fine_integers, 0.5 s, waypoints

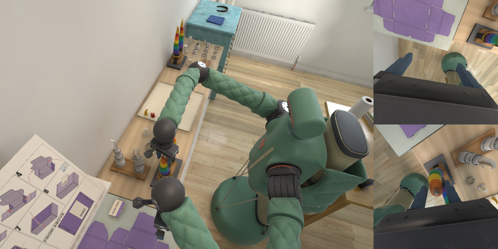R 630 263 261, -1 0 -100, 95 -30 -1, 44. L 544 524 348, 0 0 -100, 0 -100 0, 110. Base. Camera 502 732 1102, 7 -63 -77, -97 -23 10
63015,26279,26130,-25318,-18559,105,4359,54433,52396,34849,-31415,-3,35,11000,0,0,0

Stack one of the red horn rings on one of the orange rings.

63448,25628,28563,-25304,-18550,84,4539,54423,52415,34843,-31418,-2,38,11000,0,-1,2
